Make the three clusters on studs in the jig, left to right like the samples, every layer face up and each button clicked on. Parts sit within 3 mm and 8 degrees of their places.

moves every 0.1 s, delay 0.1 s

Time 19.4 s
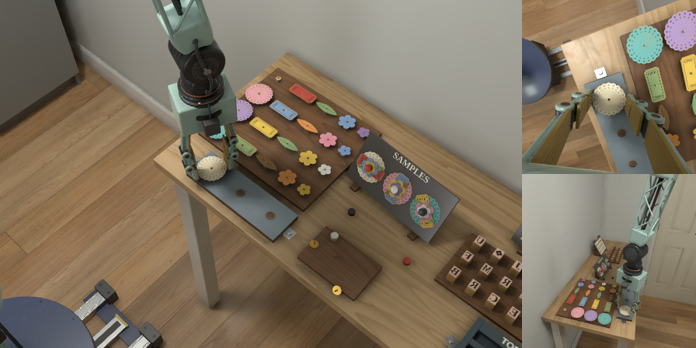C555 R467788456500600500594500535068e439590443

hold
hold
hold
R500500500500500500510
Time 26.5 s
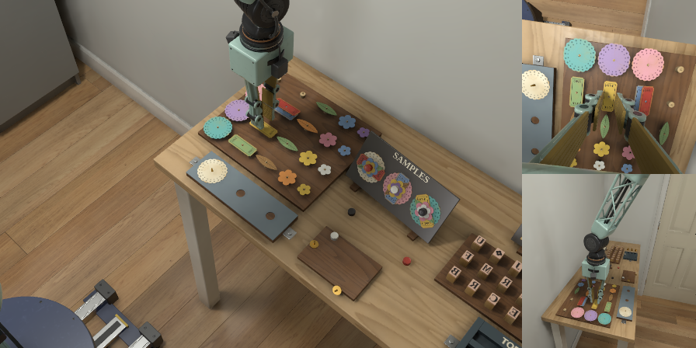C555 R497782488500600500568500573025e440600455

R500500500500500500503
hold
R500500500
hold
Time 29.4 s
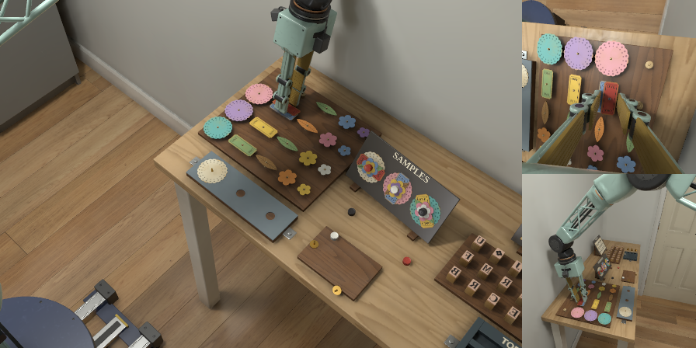C555 R512787504483597482563524573036e450630470

R500502500
R500501500
R500501500500500500491
hold
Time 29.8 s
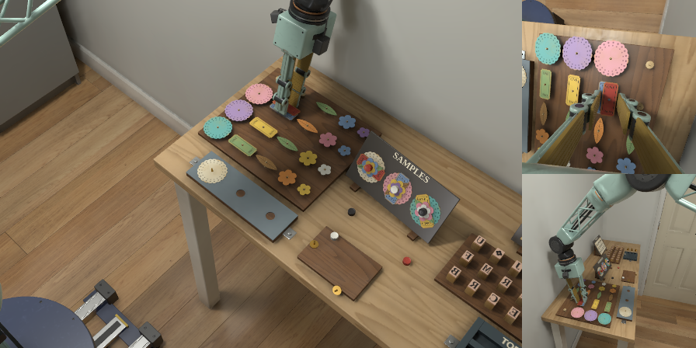C555 R512788504483597483563524573036e451631470

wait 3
R500500500500500500496
hold
hold
R500496500
R500492500
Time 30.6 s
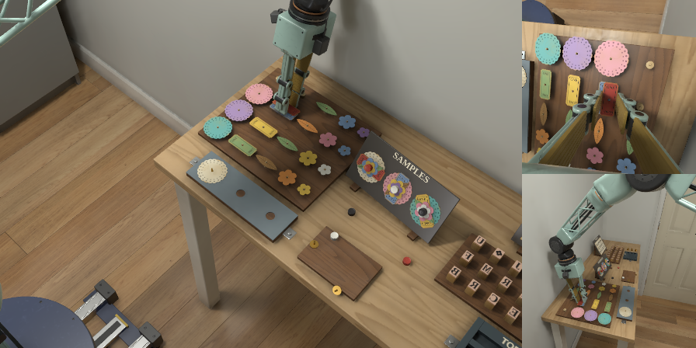C555 R512788504483597482563524573029e451631470

R500487500
R498486498
R492490491501500500500
R485495484502500499500
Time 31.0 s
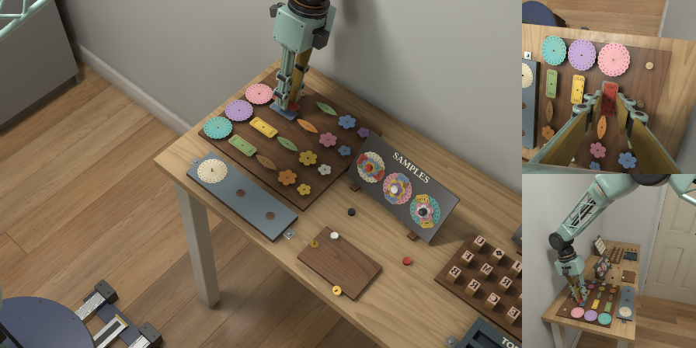C555 R512783504483597483563524573029e449627469

R476498474503500497500
R469498467503501497500
R465498462504501497500
R465499462503501497500
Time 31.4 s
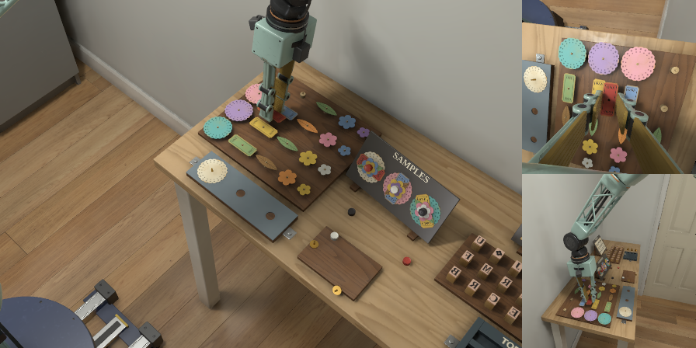C555 R501783492488599488565517574029e445613463

R464499461503501498500
R464499461503501498500
R465500461503501498500
R465501462502500498500
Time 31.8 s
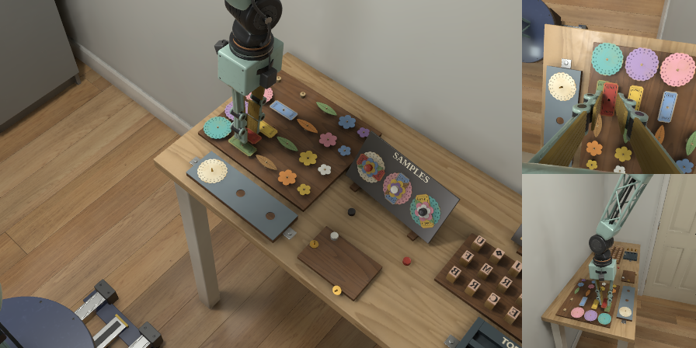C555 R486783476494600494567508574029e440597454

R466503463502500498500
R467505465502501498500
R473506472502501499500
R480507479501500500500
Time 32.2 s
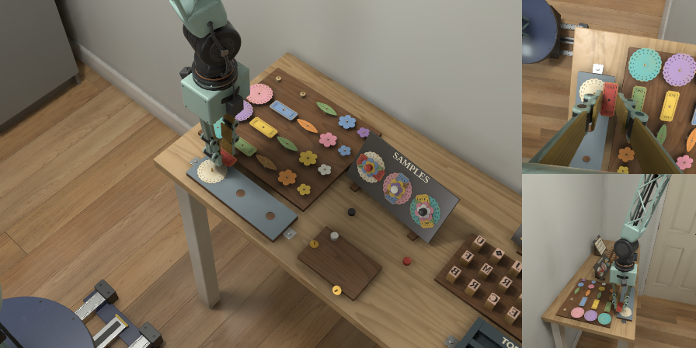C555 R472784461500600499567501574029e437589445

R489505488500500500500
R495503494
R498501498
hold
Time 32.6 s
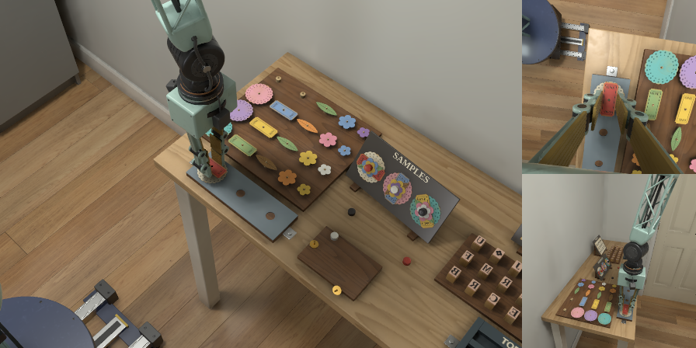C555 R468786456501600500567499574029e437588442

hold
hold
R500501500
R500503500
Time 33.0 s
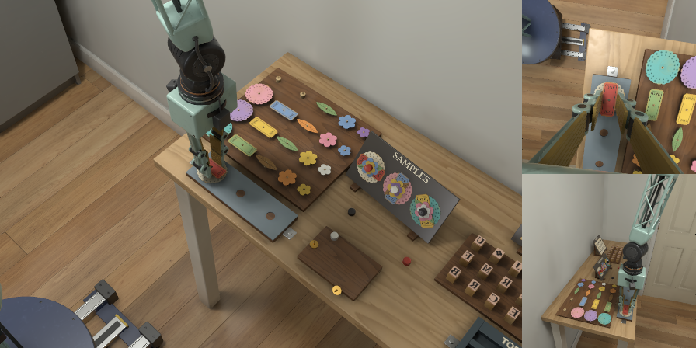C555 R467786456500600500568500574029e438588442

R500505500
R500506500
R500505500
R500504500
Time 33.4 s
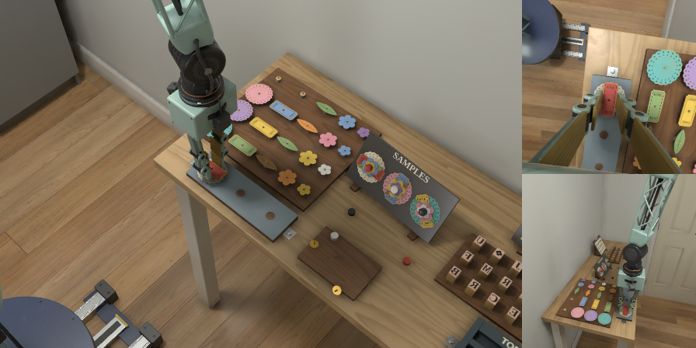C555 R467788456500600500568500574029e439589443

hold
hold
hold
R500500500500500500510
R500501500500500500505
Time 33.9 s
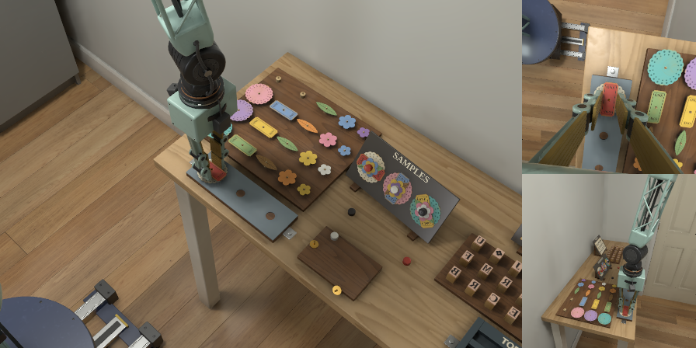C555 R467789456500600500568500574029e439590443

hold
hold
hold
hold
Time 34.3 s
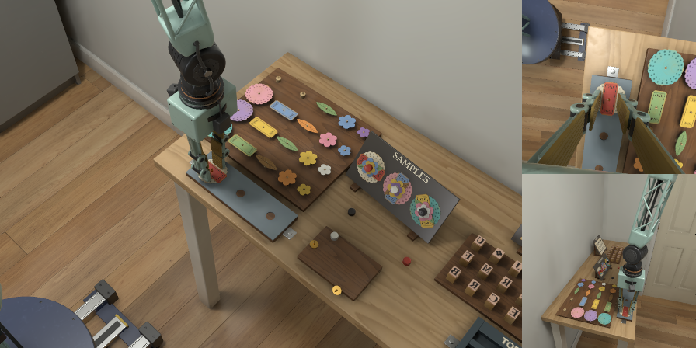C555 R467789456500600500568500574035e439590443

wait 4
R500495500
R500491500
R501486501
R503485502500500501494
R510488507
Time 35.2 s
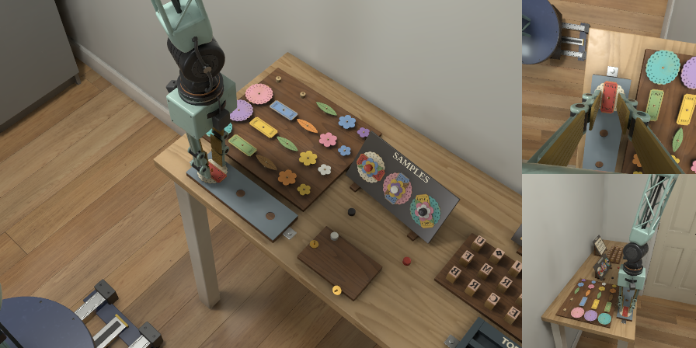C555 R468786456500600500568500574035e437588442

R520494513
R532500521500500500500
R541500527
R545500531
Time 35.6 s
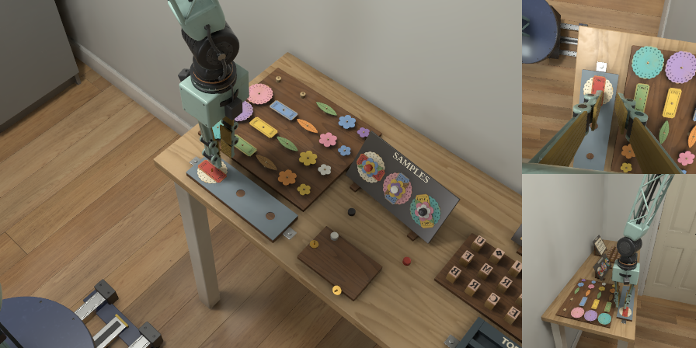C555 R475782461499600500567500574029e437588443

R546501532
R547501531
R547500531
R548500531
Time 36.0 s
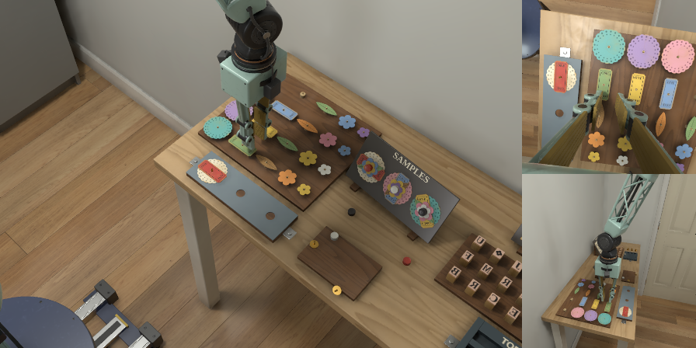C555 R494782474498600499567502574029e442596448

R548501531
R548501531
R547501532
R545501531
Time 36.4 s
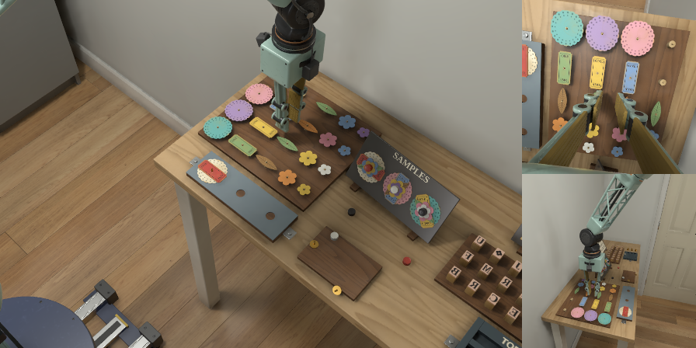C555 R514782487498600499567502574029e448608453

R543502529
R536502524
R527502518
R517501511
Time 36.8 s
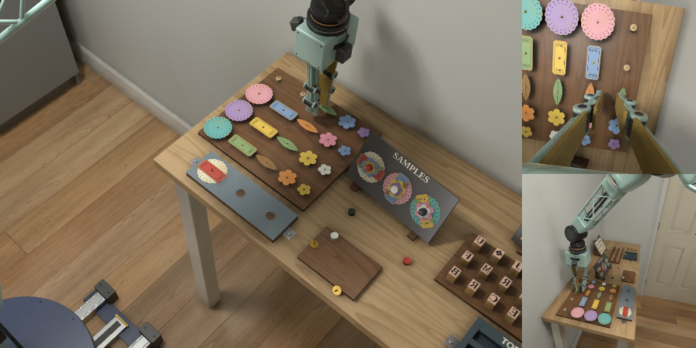C555 R532782499498600499567502574029e454622457

R508501505
R503500502
hold
hold
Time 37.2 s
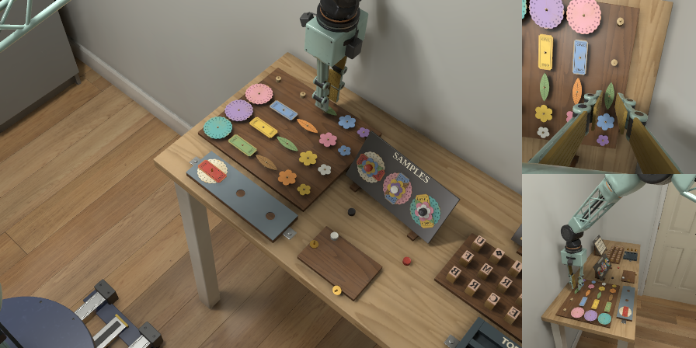C555 R536783502499600500567501574029e455626458

hold
R500502500
R500505500
R500509500
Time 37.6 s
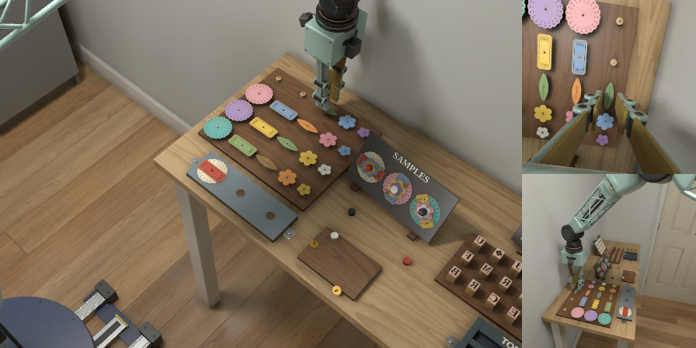C555 R536783502500600500567500574029e455625458

R500511500
R500511500
R500509500
R500507500
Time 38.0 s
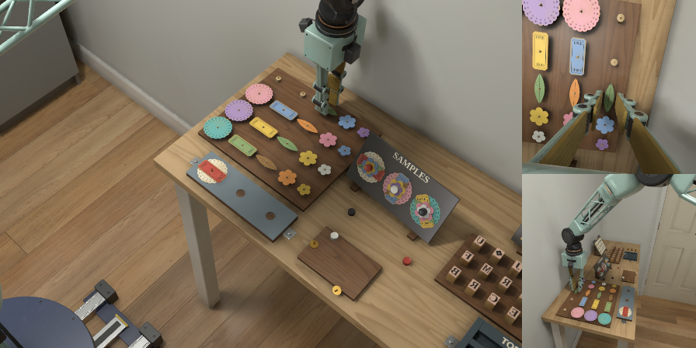C555 R536787502500600500567500574029e456628459

R500504500
R500502500
hold
R500501500500500500489
hold
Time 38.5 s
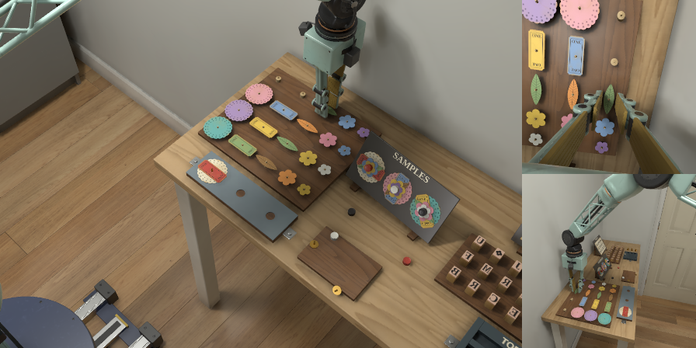C555 R536789502500600500567500574029e456629459

R500500500
hold
hold
R500500500500500500496
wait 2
R500496500
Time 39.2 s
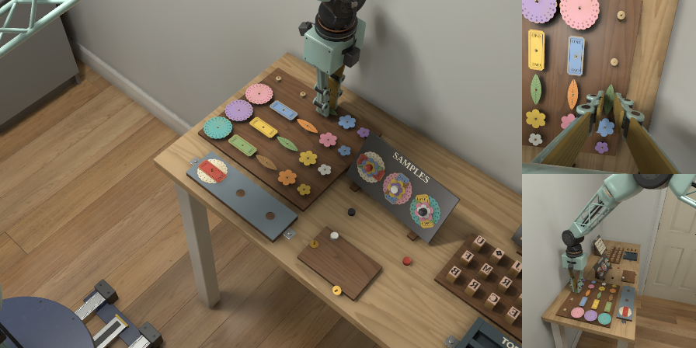C555 R536789502500600500567500574020e456629459

R500492500
R499487499
R497485498
R490488493500498501500
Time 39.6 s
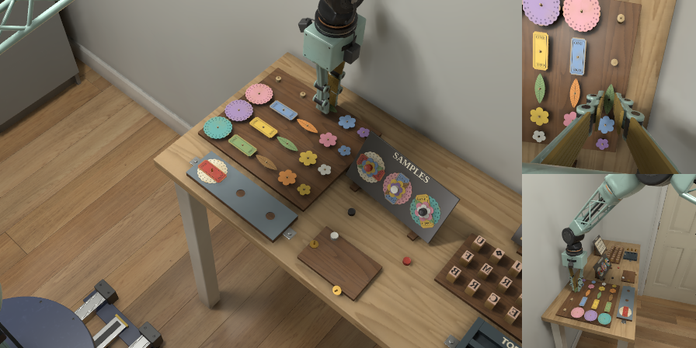C555 R536785502500600500567500574020e455627459

R481494487500495501500
R469499479500492501500
R459498473500491500500
R453498470499490500500
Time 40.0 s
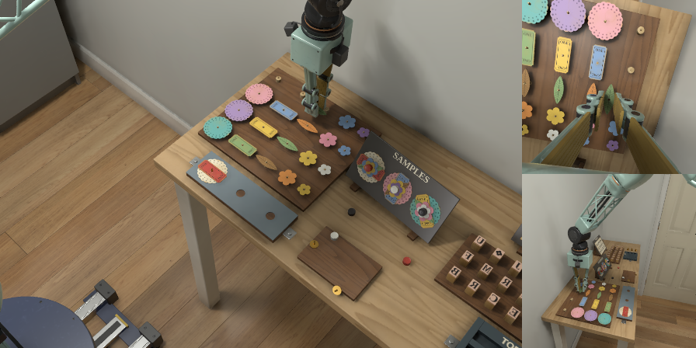C555 R527783495501600501561499579020e452618456

R453500469499489501500
R453500469498489503500
R453500468498489503500
R453500469498489503500
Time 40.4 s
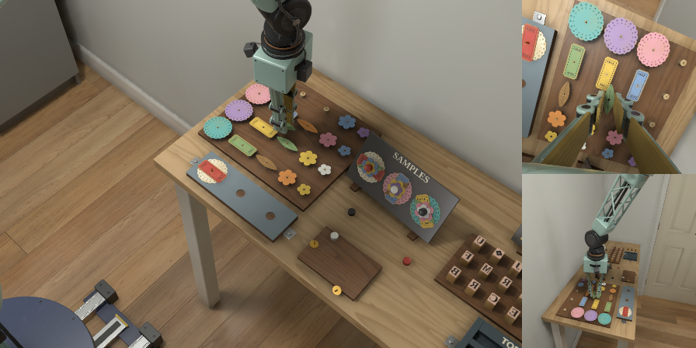C555 R507783482502600501548498588020e445603451

R453501469499489502500
R453501468499489502500
R453501468499490502500
R455503470498490503500
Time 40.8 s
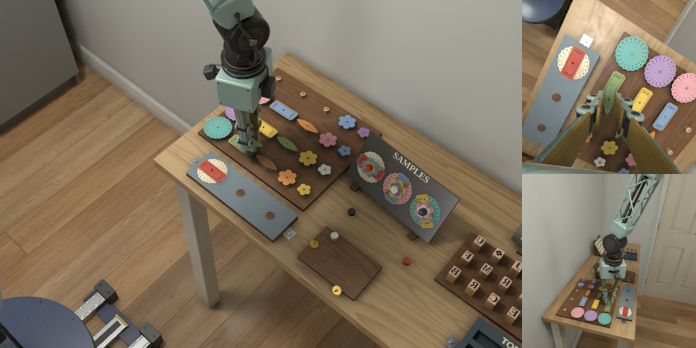C555 R487783469502600502533498594020e440593446

R458505472498490503500
R465507477498491502500
R473507482499494502500
R484505490499497502500
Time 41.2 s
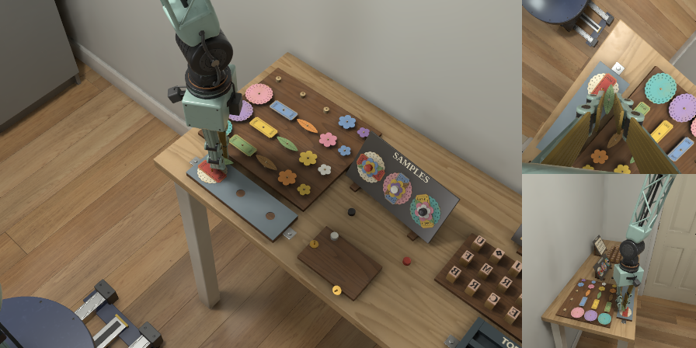C555 R470785458501600501520499598020e437588442

R493503495499498502500
hold
hold
R500500500
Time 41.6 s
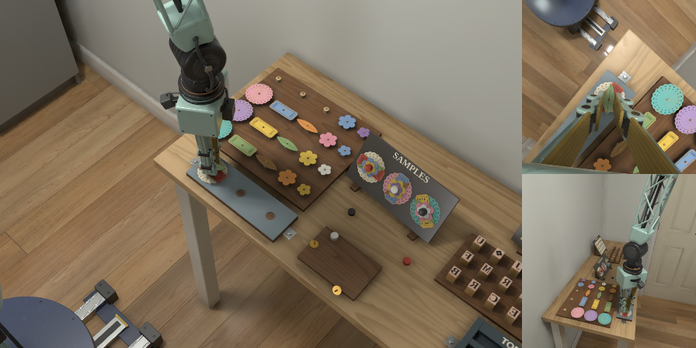C555 R467786456499600500518500598020e438588442

hold
hold
R501501500
R501503500
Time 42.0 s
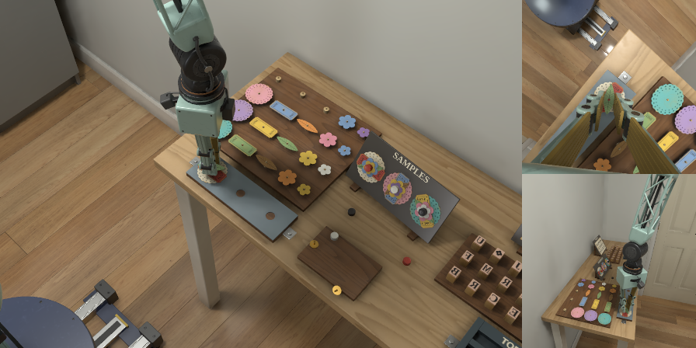C555 R467786456499600500518500598020e438588442

R500505500
R500506500
R500505500
R500504500
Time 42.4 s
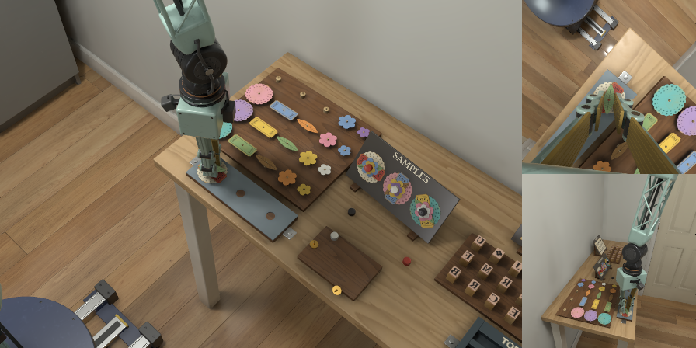C555 R468788456499600500518500598020e439589443

hold
hold
hold
R500500500500500500510
R500500500500500500506
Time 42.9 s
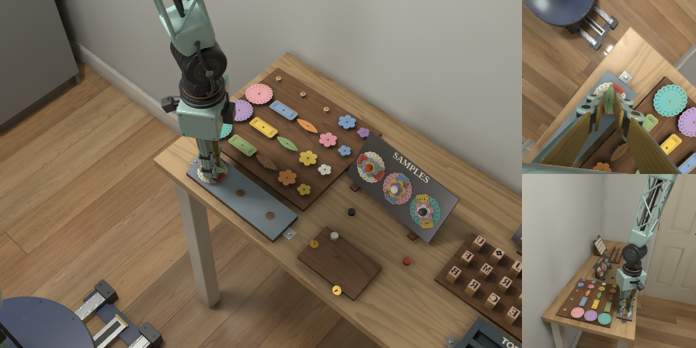C555 R468789456499600500518500598020e439590443

hold
hold
hold
hold
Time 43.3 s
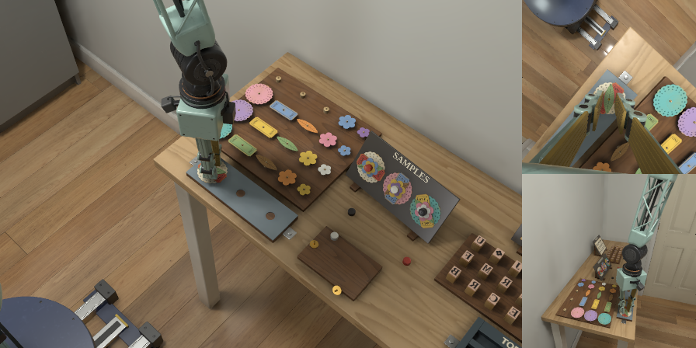C555 R468789456499600500518500598026e439590443

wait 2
R500496500
R500492500
R500487500
R503486501500500500522
R511489505500502500500
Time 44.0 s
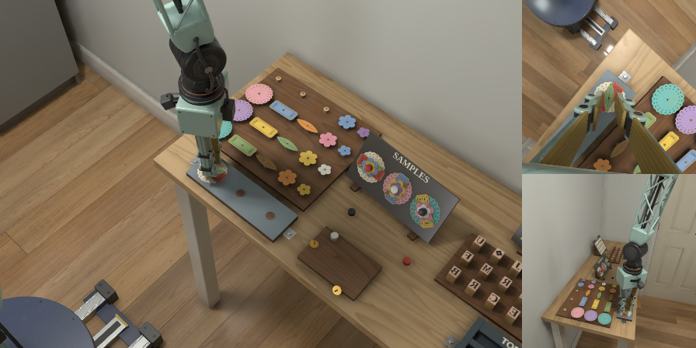C555 R468786456500600500518500598026e438588442

R520494509500504500500
R532499514500506500500
R542500518500508500500
R547500520500510500500
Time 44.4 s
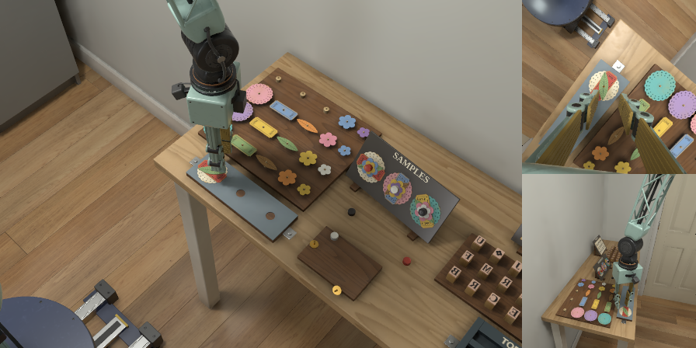C555 R475782460500600500523500597048e438588442

R548501521500510499500
R548500521501509498500
R548500521501509498500
R549501521501510498500
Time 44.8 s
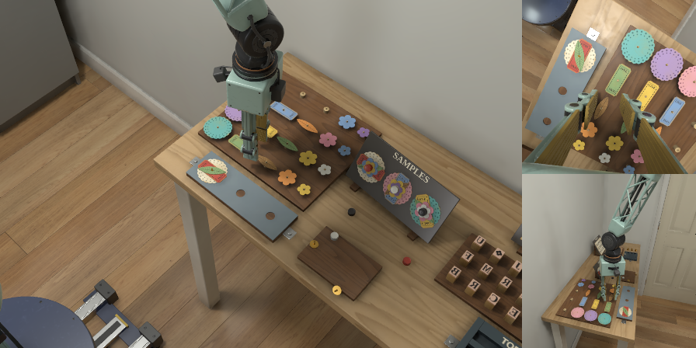C555 R495782468499600499536501593048e443595444

R548501521501510498500
R549501521501510498500
R548500521501509498500
R549501521501509498500
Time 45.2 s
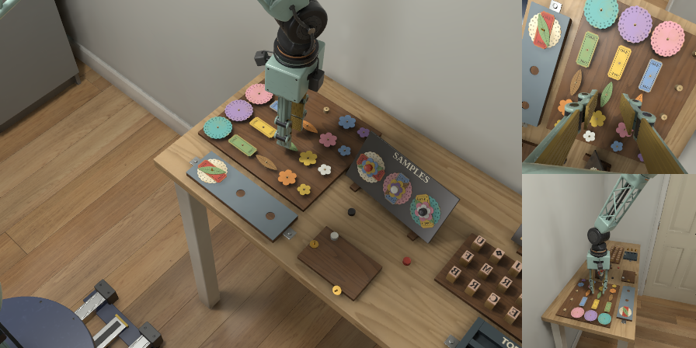C555 R515782477498600499549501587048e450606446

R548501521501510498500
R546501520501510498500
R544501519501508497500
R537501516501507497500
